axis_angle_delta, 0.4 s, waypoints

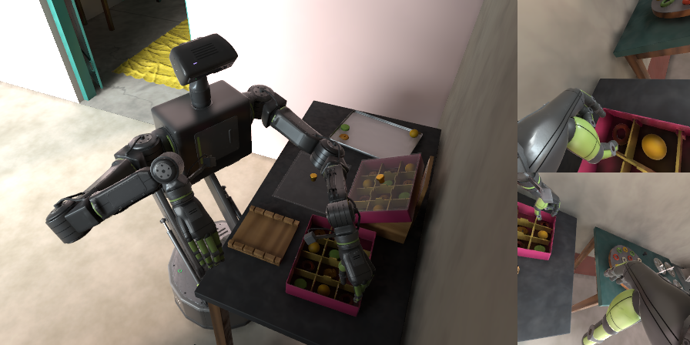R 424 -251 238, 0 0 -100, 100 0 0, 96, tips 15 -12 123, 21 106 124, 4 106 125, -13 107 122, -28 104 102. L 685 27 66, 6 -2 -100, -97 25 -6, 29, tips 15 -16 124, 15 -77 125, 7 -44 69, -10 -42 60, -22 -41 54. Base. Camera 985 -504 1053, -58 44 -69, 61 79 -2

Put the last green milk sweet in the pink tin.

right position: 0.0 0.0 0.0; rotation: -0.87 0.44 -0.21 0.1
left position: -5.6 7.7 5.2; rotation: -0.02 0.03 1.00 13.0; gripper: 3.0; thumb: 0.0 0.1 0.0; index: 0.0 -0.2 0.0; middle: 0.0 0.0 0.4; ring: -0.1 0.0 0.3; little: 0.0 0.1 0.4
base: 0.0 0.0 0.0
